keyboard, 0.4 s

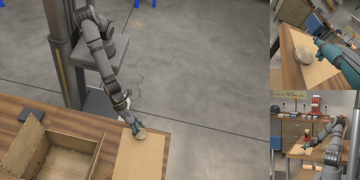R 68 974 538, 16 98 -15, 51 -21 -83, 0, tips 54 80 67, 19 68 88, 5 71 94. Camera 998, 7 78 62, 100 -9 0

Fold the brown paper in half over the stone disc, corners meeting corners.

> a21 f27 w9 i1 e1
